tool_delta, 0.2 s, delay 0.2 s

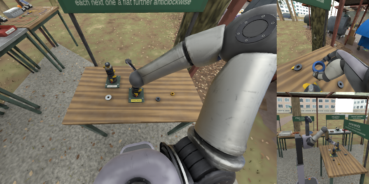R 26 403 408, -30 74 61, 89 0 45, 22, tips 13 15 104, 12 61 106, 5 37 55, -8 36 49. Base. Head -11 57. Camera 627, 0 83 55, 100 0 0

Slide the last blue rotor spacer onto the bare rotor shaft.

R500454502516500482485t500508499i501493499m500500500r500500500 B500500500 E500500
